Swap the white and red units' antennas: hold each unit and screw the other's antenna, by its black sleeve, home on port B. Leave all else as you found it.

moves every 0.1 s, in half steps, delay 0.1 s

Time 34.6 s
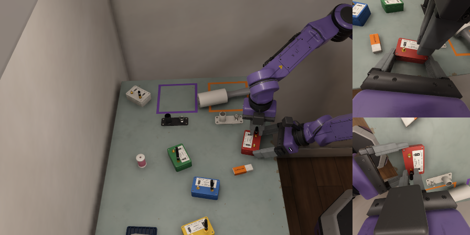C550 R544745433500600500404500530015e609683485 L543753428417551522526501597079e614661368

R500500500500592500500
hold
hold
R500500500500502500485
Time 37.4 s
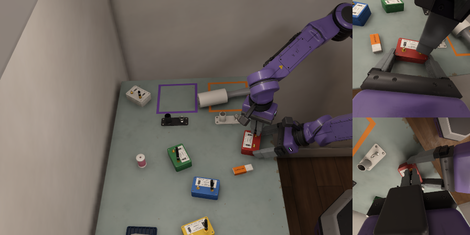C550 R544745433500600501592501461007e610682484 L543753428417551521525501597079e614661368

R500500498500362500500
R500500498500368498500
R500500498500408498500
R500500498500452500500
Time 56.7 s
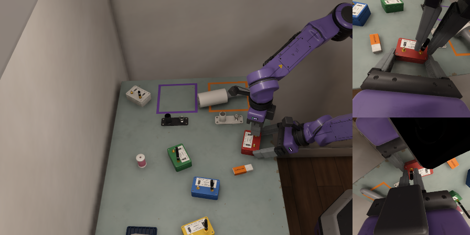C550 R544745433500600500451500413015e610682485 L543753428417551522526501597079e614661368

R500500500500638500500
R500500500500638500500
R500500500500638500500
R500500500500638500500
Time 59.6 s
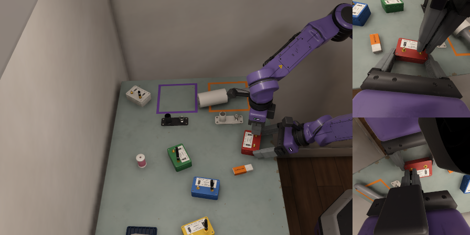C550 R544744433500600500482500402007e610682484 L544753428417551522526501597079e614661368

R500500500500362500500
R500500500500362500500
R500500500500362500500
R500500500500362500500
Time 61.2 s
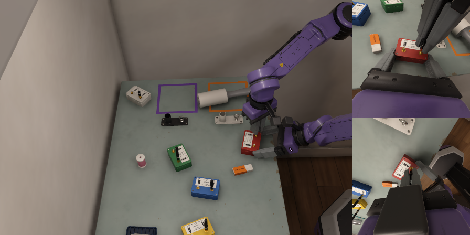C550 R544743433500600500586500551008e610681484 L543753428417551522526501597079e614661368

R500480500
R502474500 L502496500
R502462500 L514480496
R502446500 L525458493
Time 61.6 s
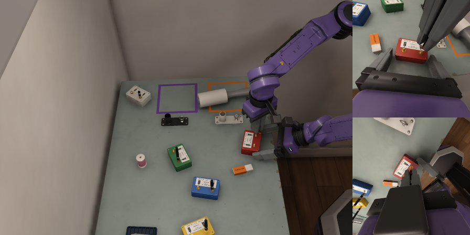C550 R544741433500600500586500551007e610679484 L543753428417551522526501597094e614661368

R500422498 L535422490e543444469
R502404500500504498500 L537396492500500500480e558432459
R503404510500520500500 L536392502500502500500
R508420519500538500500 L536408516500504498500
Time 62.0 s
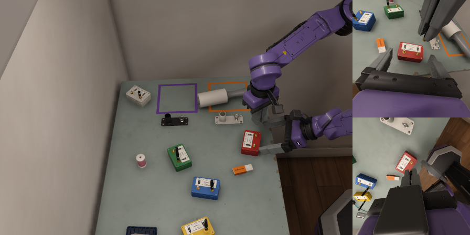C550 R544729433500600500586500550007e612674482 L548742426417551522526501597089e620652364

R510450531500554500500 L529438529500506498500
R510474537500562500500 L524466534500508498500
R510492537500566498500 L520486536500510500500
R510500535500568498500 L518496536500510500500
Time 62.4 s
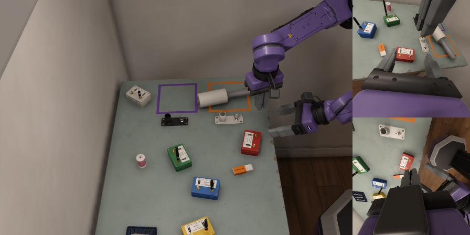C550 R545718438500600500597500525007e615670484 L554729430418552524529500596074e629646361

R512502535500568500500 L520498536500510500500
R512502537500566500500 L520500536500508498500
R512502537500566500500 L520500536500508498500
R512504537500566500500 L518500536500508498500e495506507
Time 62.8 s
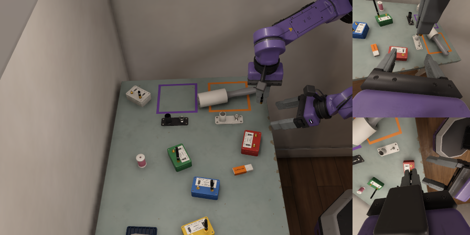C550 R547718444500600500599500484007e618669490 L557729436420552529534500594074e629646363

R510504535502568500500 L518500534500510500500e481510496
R510504537502568500500 L518500534500510500500e471516489
R510502535500568498500 L520498534500510500500e477514495
R512502535500566500500 L518498534500508498500
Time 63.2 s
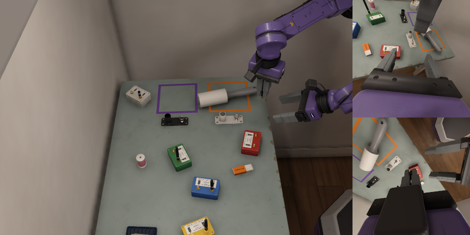C550 R549719450500600500584500446007e620669495 L561729443422552533539501592074e627647363

R512502537500566500500 L520500534500508498500
R512502537500566500500 L520500534500510498500
R512504537500568500500 L520500534500510500500
R512504535500568500500 L518500534500510500500
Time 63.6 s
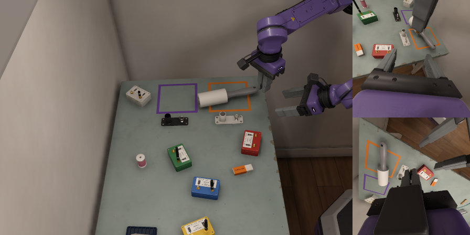C550 R551719457500600500556500417007e623669500 L564729449424553537544500590074e626649365

R512504535500568500500e517496522 L520500532500510500500
R510502537500568500500 L520498532500508498500
R510502537500566500500 L520498532500508498500
R512502535500566498500 L520498532500508500500
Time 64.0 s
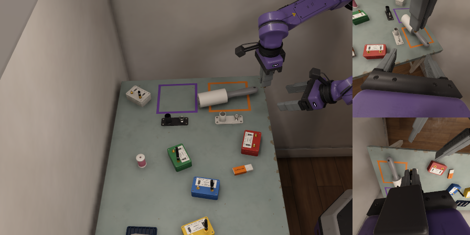C550 R553720463500600500518500402007e626669505 L567729454426554541549500587074e626649367

R512504535500566498500 L520500532500510500500
R512502535500568500500 L520500532500510500500e495508509
R512502537502568500500 L518500532500510498500
R512502537502568500500 L518500532500510498500
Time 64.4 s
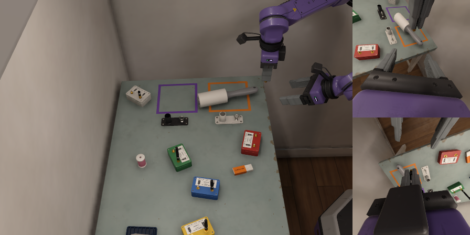C550 R555720470500600500477500403007e629670509 L570729460429554545553500585074e626650369

R510502537500568500500 L517500530500510498500e491510507
R510504535500566500500 L519500530500508500500e484512504
R510504531500560500500 L519500528500508500500e480516500
R509502527500552498500 L515498524500506500500e480514500
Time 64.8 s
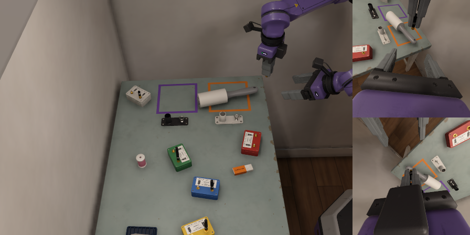C550 R557721476500600500440500420007e632671513 L574729466432555549558500581074e625652370

R506500521500540500500 L510498517500506500500
R506500515500530500500 L508498513
R503500510500520500500 L505500508
R503500506500512500500 L505500506500502500500
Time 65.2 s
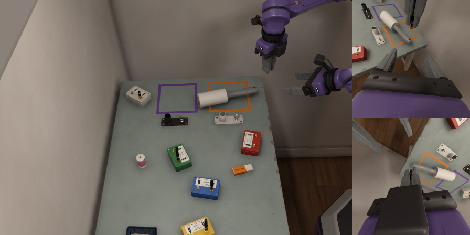C550 R558721480500600500421500439007e634671516 L576728469434555551561500579074e622654371

hold
hold
hold
hold
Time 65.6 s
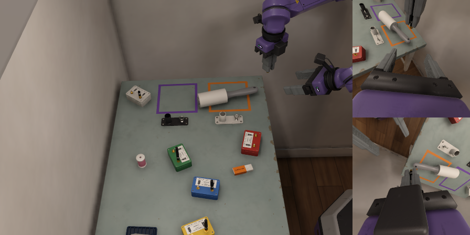C550 R558721481500600500418500443007e634671516 L576728470434555551562500579074e622654371

Le481512490
R500500500 Le464524482
Le457530479
hold
hold
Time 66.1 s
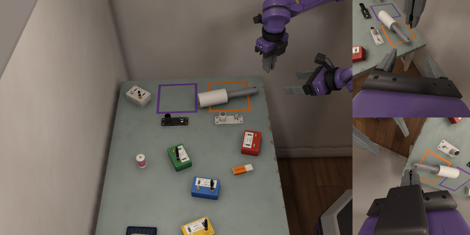C550 R558721481500600500418500443007e634671516 L576728470434555551562500579074e618657369

hold
hold
B504500500
B512500500
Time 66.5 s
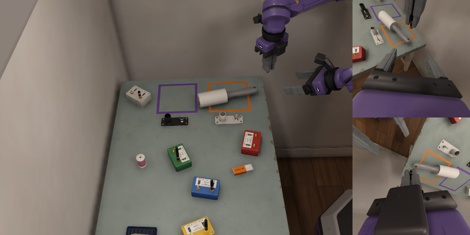C550 R558721481500600500418500443007e634671516 L576728470434555551562500579074e616658368

B523500500
B533500499
B543500499
B551500499
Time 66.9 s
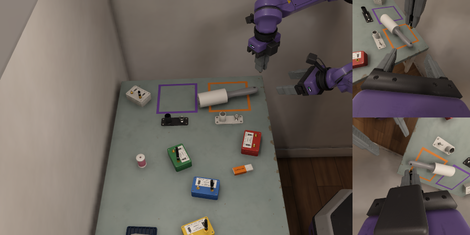C550 R550721481499600500418500443007e626671517 L568728470434555551561501579074e608658369

B558500499
B563500499
B567500499
B570500499
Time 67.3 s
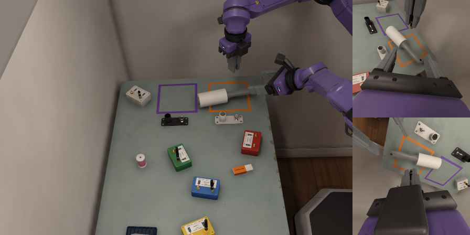C550 R526721484500600500418500443007e602671519 L544728473434555551562500579074e584658371

B571500499
B570500499
B566500499
B562500500
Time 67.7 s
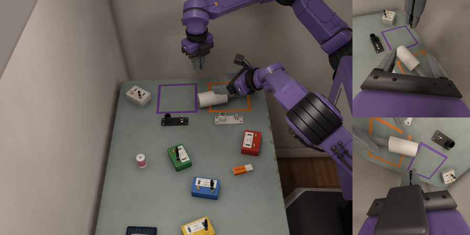C550 R497721487500600500417500444007e573671521 L515729475434555551562500579074e555658374

B556500500
B549500500
B541500500
B532500500
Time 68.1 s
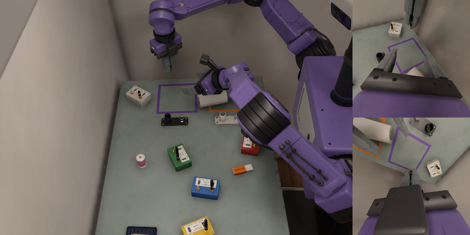C550 R473722489500600500417500444007e549671523 L491729478434555552562500579074e531658376

B521500500
B510500500
hold
hold
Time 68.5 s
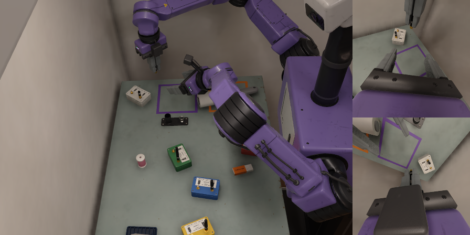C550 R463722490500600500417500444007e540671524 L481729479434555552562500578074e521658377

hold
hold
R486506500 L486506500
R474512501 L474512501
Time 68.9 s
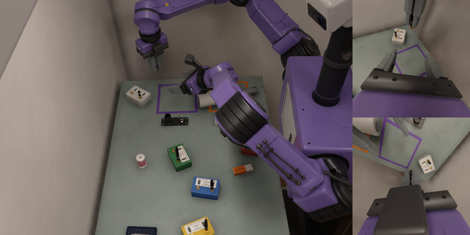C550 R463721490500600500417500444007e540671524 L481728479434555552562500579074e521658377

R454522499 L454522501
R434532501 L434530501
R416540501 L418538503e466544506
R408544502 L408544504e463552508
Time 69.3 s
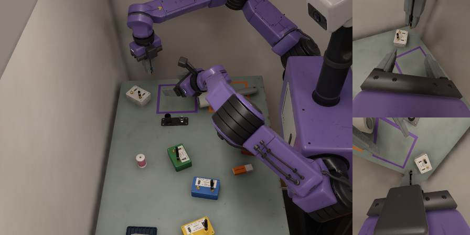C550 R457724490500600500417500444007e534673520 L475732479434555551562500579074e519661377

R412544502 L412544504502498500500e467552510
R422542503 L422538505e475546513
R446538502 L444532506e481540512
R468532502 L460526506500500500500
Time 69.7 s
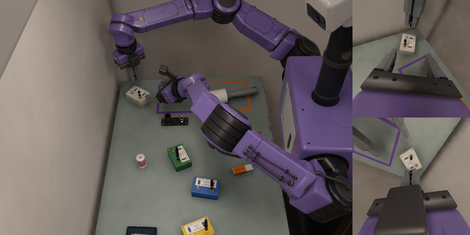C550 R441732490501600500417501444007e523678509 L459739480434555551561500579074e513670379

R486524502 L479520506
R496518500 L489512505
hold
R500504500
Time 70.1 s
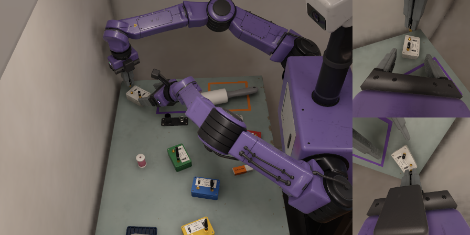C550 R437737490500600500417500444007e520682506 L454743481434555551561500579074e511674381

hold
hold
hold
R502502500 L496510504
R502506500 L491520509
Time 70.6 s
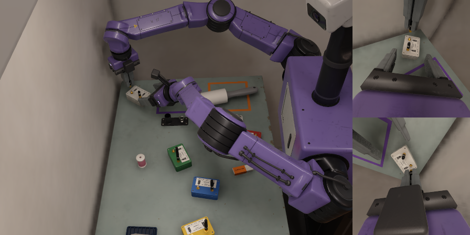C550 R437737490500600500417500444007e520682506 L454743481434555551561500579074e511675381

R502508500 L485530514e487538510
R500510500 L481534514e481550506
R500510500 L481536512e481552506
R500508500 L483530512e489540509
